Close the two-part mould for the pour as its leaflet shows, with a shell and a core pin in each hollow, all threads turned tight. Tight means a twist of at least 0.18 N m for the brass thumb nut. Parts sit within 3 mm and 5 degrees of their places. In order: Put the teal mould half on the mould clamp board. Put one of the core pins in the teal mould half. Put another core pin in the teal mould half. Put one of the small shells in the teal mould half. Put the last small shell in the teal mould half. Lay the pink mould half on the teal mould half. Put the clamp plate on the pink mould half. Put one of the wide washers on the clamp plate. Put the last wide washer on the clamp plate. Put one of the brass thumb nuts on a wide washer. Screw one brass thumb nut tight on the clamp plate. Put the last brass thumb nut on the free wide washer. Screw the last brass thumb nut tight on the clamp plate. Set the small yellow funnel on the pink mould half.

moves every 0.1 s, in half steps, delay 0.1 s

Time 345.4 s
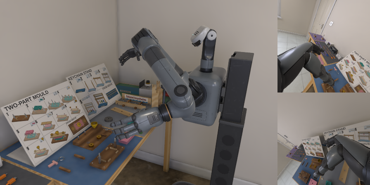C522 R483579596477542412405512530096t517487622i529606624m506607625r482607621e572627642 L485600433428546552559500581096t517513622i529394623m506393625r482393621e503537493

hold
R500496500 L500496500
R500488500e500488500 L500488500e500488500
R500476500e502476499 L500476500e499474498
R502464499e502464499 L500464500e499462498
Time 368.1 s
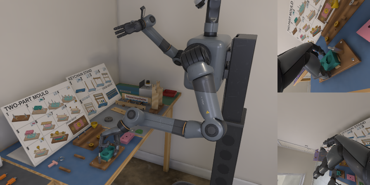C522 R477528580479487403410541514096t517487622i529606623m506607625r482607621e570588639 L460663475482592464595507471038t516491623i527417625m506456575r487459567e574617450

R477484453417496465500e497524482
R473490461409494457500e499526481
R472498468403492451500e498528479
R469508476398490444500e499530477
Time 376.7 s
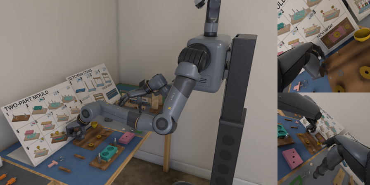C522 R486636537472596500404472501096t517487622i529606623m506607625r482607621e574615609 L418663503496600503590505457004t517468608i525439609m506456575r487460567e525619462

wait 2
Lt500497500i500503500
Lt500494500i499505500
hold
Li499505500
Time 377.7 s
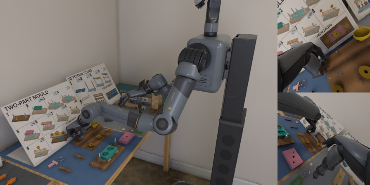C522 R486636537472596500404472501096t517487622i529606623m506607625r482607621e574615609 L418664503496600503590505457000t517462608i525446610m506456575r487460567e526619462

Lt502495496i500505496
L500500500t501497498i500503498m500500497r500500497
Lt501499500m500500497r500500497
Lm500500497r500500497
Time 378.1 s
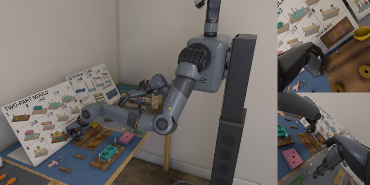C522 R485637537472596501404472501096t517487622i529606623m506607625r482607621e574615609 L418664502496600503590504457000t517460606i524448607m506456572r487460564e526619462

Lm500500497r500500497
Lt500499500i500501500m500500498
Lt500502500i500499500m500501500r500500501
Lt500506501i501494501m500500504r500500504
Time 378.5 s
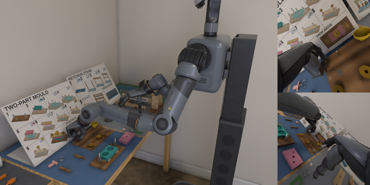C522 R485637537472596500404472501096t517487622i529606623m506607625r482607621e574615609 L418664502496600503590505457000t517460606i524448608m506456568r487460560e526619462

L500500500498500501500t500509502i501490501m500500506r500500506
Lt500508501r500500505
Lm500500503
Lt500502500
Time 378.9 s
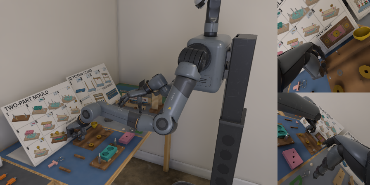C522 R486636537472596500404472501096t517487622i529606623m506607625r482607621e574615609 L418664503496600502590504457003t517468608i525440608m506456574r487460566e525619462

hold
hold
hold
L501500502494500502500
L501498504490500506500
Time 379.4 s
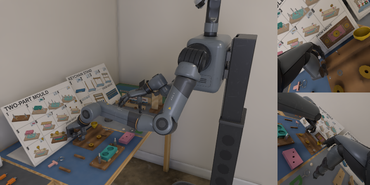C522 R486636537472596500404472501096t517487622i529606623m506607625r482607621e574615609 L418664502495600500590504457006t517470608i525438609m506457575r487460567e526619462

L501498504486500508500
L501500504488500507500
L501500502493500505500
hold
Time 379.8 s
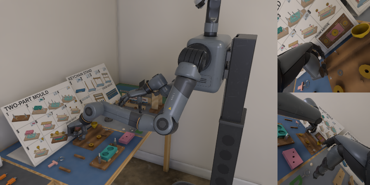C522 R486636537472596500404472501096t517487622i529606623m506607625r482607621e574615609 L418664503490599492590506457006t517470608i525438609m506457575r487460567e527620463

hold
L501498502498500501500
L503498501496500501500
hold
hold
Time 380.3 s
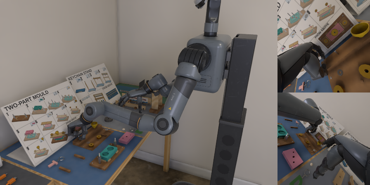C522 R486636537472596500404472501096t517487622i529606623m506607625r482607621e574615609 L418664503489599490590505457006t517470608i525438609m506457575r487460567e527620463

hold
Lt500494500i499505500
hold
hold
Lt500497500i499505500
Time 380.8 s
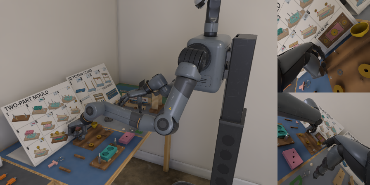C522 R486636537472596500404472501096t517487622i529606623m506607625r482607621e574615609 L418664503489599491590505457000t517464608i525443609m506457575r487460567e527620463

Lt500498500
Lt500497500i499505500
Lt500501500i500501500
Lt501498498i500502498m500500499r500500499
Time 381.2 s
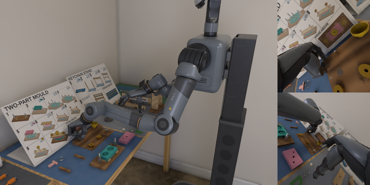C522 R486636537472596500404472501096t517487622i529606623m506607625r482607621e574615609 L418664503489599491590506457000t517463608i524447609m506457575r487460567e527620463

Lt502496497i500504497m500500497r500500497
Lt502493496i500505496
Lt501494497i500505497m500500497r500500497
Lt501493497m500500497r500500497
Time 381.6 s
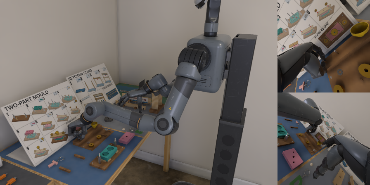C522 R486637537472596500404472501096t517487622i529606623m506607625r482607621e574615609 L418664503489599490590505457000t517462607i524448607m506456572r487460564e527620463

L501498502t501496498i500504498m500500497r500500497
Lt501499500i500502500m500500497r500500497
Lm500500497r500500497
L501494502m500500497r500499498
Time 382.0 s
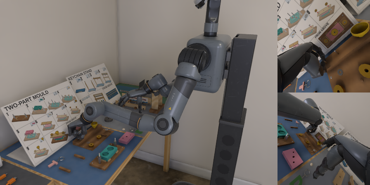C522 R485637537472596500404472501096t517487622i529606623m506607625r482607621e574615609 L418663503489599491590506457000t516461607i524448608m506456568r487460560e527620463

L501488502t502498499i500503499m500499498
L500484500r500499499
L500482500t502497499i500503498m500499499r500499499
L506478498t501498499
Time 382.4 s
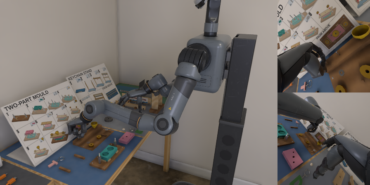C522 R486636537472596500404472501096t517487622i529606623m506607625r482607621e574615609 L418661503489599491590506457000t518461606i524449608m506455566r487458558e527619463

L510470492t500497499i500502499
L528474474502504499500i500503499
L541486462503508497500t501496498i500504498m500500499r500499499
L527496476503506497500t501495498
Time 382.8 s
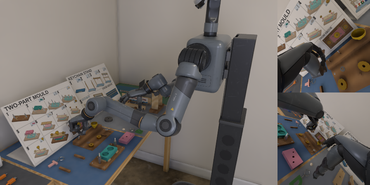C522 R485637537472596500404472501096t517487622i529606623m506607625r482607621e574615609 L423656498490599492589505454000t517460606i524450608m506455565r487458558e531619457

L506498493502502499500t501494498i499505497m500500499
Lm500500499
Lt501497499i500503499m500499498r500499498
Lt501500500i500501500m500500499r500500499
